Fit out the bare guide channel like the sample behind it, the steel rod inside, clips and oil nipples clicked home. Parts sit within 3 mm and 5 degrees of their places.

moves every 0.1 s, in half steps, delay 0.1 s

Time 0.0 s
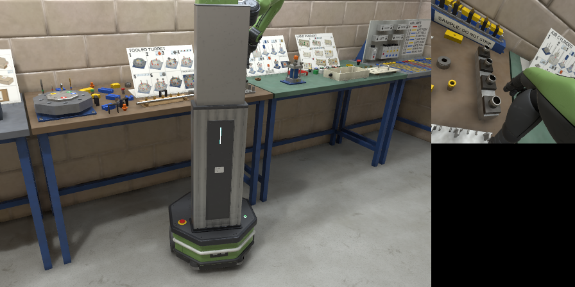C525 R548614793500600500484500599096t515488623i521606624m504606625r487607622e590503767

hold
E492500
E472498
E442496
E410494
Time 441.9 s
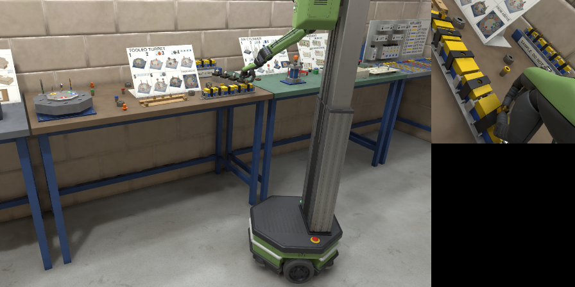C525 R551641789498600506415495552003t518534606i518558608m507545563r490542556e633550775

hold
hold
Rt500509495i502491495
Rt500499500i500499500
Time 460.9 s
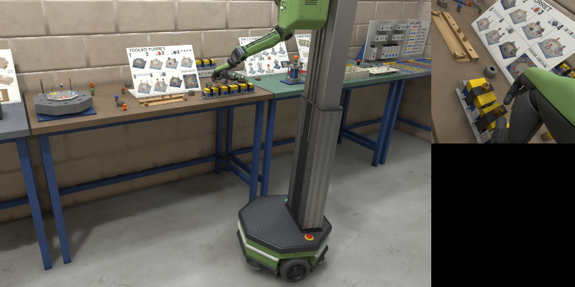C525 R507636763493600501411493544017t517526607i516572613m506544574r490540566e597559770

R504452498501500502500i501496495
R505468497i502494495
hold
Ri500499499
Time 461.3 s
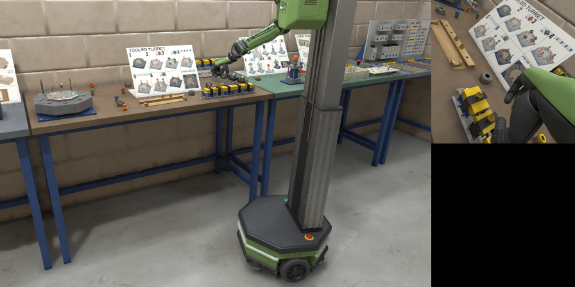C525 R507628763492600502411492544016t518526607i517569609m506544574r490540566e596551777

Ri500500499
hold
hold
hold
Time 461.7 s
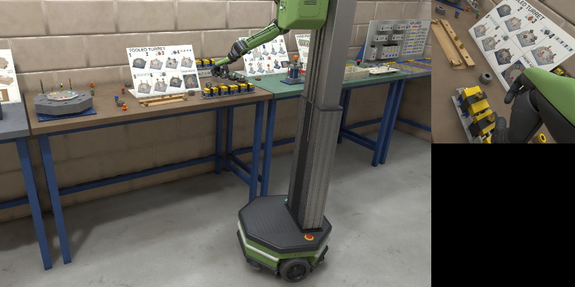C525 R507628763492600502411492544015t517526607i517569608m506544574r490540566e596551777

hold
hold
B503500504
B512500517
B525501533
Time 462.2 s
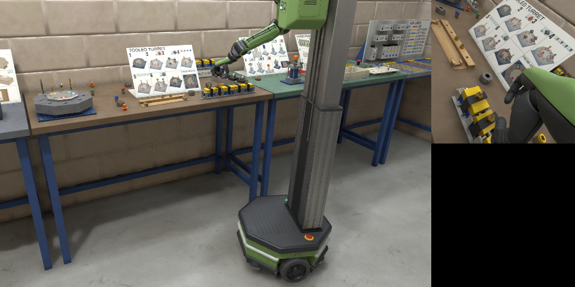C525 R506628762492600502410492544015t517526607i517569608m506544574r490540566e595551776

B537501544
R489504494 B544501551
B547502557
B545501557
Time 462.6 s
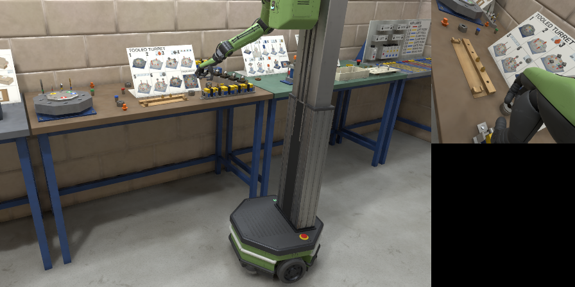C525 R479628745492600500405492531016t517526607i517569608m506544574r490540566e566551771

B538501548
B527500535
B515500519
R505498505
